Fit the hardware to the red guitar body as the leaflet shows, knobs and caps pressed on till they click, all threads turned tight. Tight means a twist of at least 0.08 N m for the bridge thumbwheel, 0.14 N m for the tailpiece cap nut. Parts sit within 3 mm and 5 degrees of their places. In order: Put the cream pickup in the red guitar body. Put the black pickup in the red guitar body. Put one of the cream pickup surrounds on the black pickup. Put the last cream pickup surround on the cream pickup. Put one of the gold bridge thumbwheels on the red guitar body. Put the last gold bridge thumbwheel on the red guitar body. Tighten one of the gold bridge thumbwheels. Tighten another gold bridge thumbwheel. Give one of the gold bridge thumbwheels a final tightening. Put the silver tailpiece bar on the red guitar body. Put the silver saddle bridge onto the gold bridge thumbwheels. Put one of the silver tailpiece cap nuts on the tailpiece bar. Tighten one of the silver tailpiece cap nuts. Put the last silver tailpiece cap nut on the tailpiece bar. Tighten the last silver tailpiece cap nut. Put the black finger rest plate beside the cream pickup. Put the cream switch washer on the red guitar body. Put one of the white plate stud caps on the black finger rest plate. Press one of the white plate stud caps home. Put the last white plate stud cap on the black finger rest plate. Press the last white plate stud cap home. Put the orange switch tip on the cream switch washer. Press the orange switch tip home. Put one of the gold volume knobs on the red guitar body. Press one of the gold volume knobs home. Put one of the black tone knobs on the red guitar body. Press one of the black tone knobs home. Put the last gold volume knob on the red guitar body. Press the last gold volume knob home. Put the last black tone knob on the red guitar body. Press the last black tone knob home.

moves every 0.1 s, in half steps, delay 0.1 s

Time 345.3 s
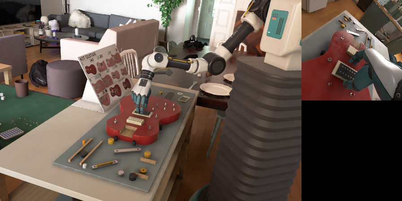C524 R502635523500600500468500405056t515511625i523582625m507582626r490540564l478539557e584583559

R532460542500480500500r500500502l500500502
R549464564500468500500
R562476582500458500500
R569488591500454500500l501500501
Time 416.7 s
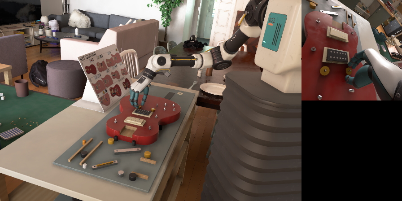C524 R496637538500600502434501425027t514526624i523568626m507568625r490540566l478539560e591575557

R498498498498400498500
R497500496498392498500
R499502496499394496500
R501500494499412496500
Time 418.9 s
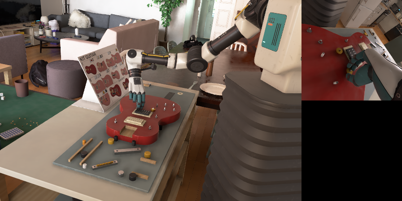C524 R496638538500600500524500403014t515533624i524562626m506561625r490540562l479539556e561575539

R504498499498606500500t502515495i498490497m500493497r500500497l500500498
R504498499498606500500i498489497l500500498
R504498497500602500500m500492497r499501498
R504498497500594502500l500501498
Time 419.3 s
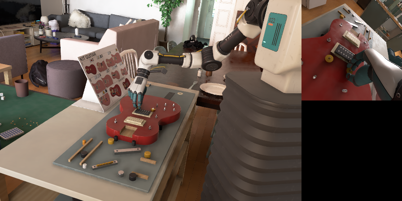C524 R496638538501600501459501409013t515534624i524562626m506561625r491540559l479539554e581575553

R502498498500590502500r500501498
R501498496498588502500
R501500496500588502500
R501500496500588502500r499502499l500501499
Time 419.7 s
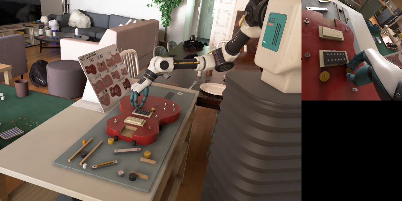C524 R496638538501600500413501450012t515534624i525562626m506561625r490541557l479540552e595577555

R501500496500594500500
R501500496500600500500t503510497i498492497m500495498l500501500
R501502496502608500500t502504499i498494498m500497499r500500501l500500501
R502504498502614500500t501500500i499499499r500499503l501500502
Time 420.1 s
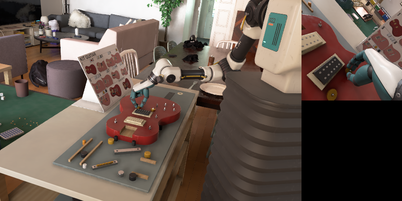C524 R496638537500600499400500510005t515539622i524558625m506560625r490543556l478541551e601587543

R502504498502618500500t501502500i500499500l501499502
R502504498500620498500t501503499i500498499m500497498
R501506496500620498500t501504498m500497498
R501506496502620498500t501505498i499497499m500496498
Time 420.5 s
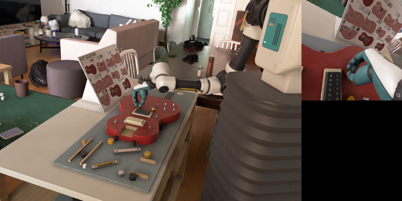C524 R496637537499600499436500577005t515538623i524557624m506559625r490542559l479540553e593595521

R501504496502620498500t501507498r500501499l500501500
R499504496500620498500
R499504496500604498500t502509497i499496499m500495498r500501498l500501499
R501504496500580498500t502510497m500494498
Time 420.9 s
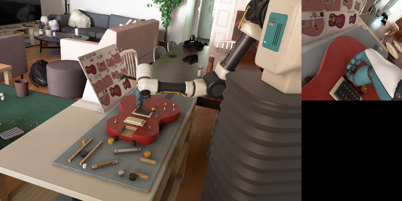C524 R496638537499600500512500599005t514538622i523557624m506559624r490542558l478541553e574593509

R501504496500550498500
hold
R501504496500506498500
Rt503510496i499496499m500494497r500501499l500500499
